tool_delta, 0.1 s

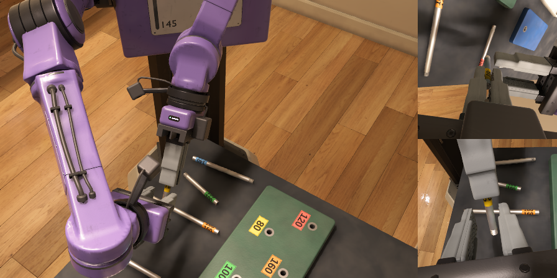R -88 655 430, 25 66 71, 94 1 -34, 30. L -70 640 465, -22 76 -61, -25 -65 -72, 9. Camera 778, -1 76 65, 100 1 0

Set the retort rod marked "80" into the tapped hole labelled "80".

R533471483500500500500 L525497500510500500491
